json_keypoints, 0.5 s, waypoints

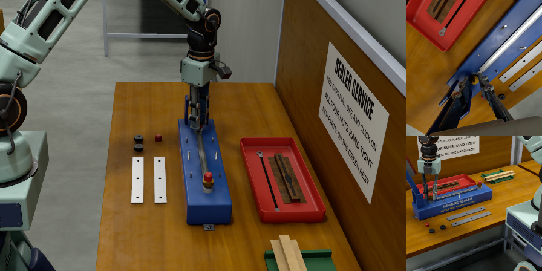R 462 346 99, 1 7 -100, -54 -84 -6, 23. Base. Camera 324 -1057 806, 9 88 -47, 100 -9 4
{"arm": {"points": [461.3, 338.2, 218.9, 473.7, 364.2, 100.4, 450.3, 328.0, 97.9]}, "base": [0.0, 0.0, 0.000]}

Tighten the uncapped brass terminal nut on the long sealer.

{"arm": {"points": [461.0, 338.3, 219.9, 472.6, 370.6, 101.8, 451.5, 321.6, 98.5]}}
